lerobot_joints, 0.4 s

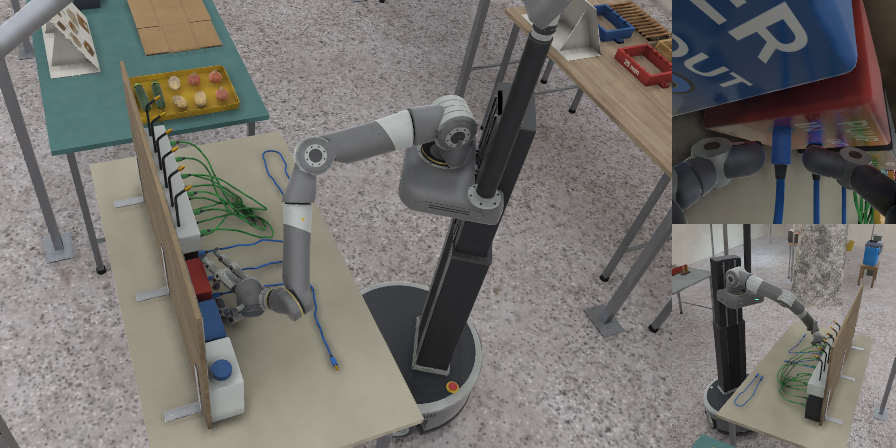R joints -21 96 44 80 72 -107 19, 629 377 860, 88 -21 -43, 29 -48 83, 27, tips 0 -26 158, 30 121 161, 0 24 160, -30 121 161. Torso joints 942. Base. Camera 231 1498 2454, 5 -68 -73, -98 -17 9
{"j1.pos": -20.8, "j2.pos": 95.6, "j3.pos": 43.9, "j4.pos": 80.4, "j5.pos": 71.8, "j6.pos": -106.9, "j7.pos": 19.2, "grip.pos": 18, "thumb_x.pos": 0.0, "thumb_y.pos": -26.2, "thumb_z.pos": 157.7, "index_x.pos": 30.3, "index_y.pos": 120.6, "index_z.pos": 160.6, "middle_x.pos": 0.0, "middle_y.pos": 24.0, "middle_z.pos": 160.0, "ring_x.pos": -30.3, "ring_y.pos": 120.6, "ring_z.pos": 160.6, "t1.pos": 942.0, "forward.pos": 0.0, "left.pos": 0.0, "turn_left.pos": 0.0}

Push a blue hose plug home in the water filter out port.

{"j1.pos": -20.1, "j2.pos": 93.4, "j3.pos": 44.8, "j4.pos": 86.7, "j5.pos": 74.8, "j6.pos": -110.2, "j7.pos": 23.8, "grip.pos": 18, "thumb_x.pos": 0.0, "thumb_y.pos": -26.5, "thumb_z.pos": 158.2, "index_x.pos": 30.3, "index_y.pos": 123.5, "index_z.pos": 157.7, "middle_x.pos": 0.0, "middle_y.pos": 25.2, "middle_z.pos": 159.3, "ring_x.pos": -30.3, "ring_y.pos": 125.2, "ring_z.pos": 156.2, "t1.pos": 942.1, "forward.pos": 0.0, "left.pos": 0.0, "turn_left.pos": 0.0}
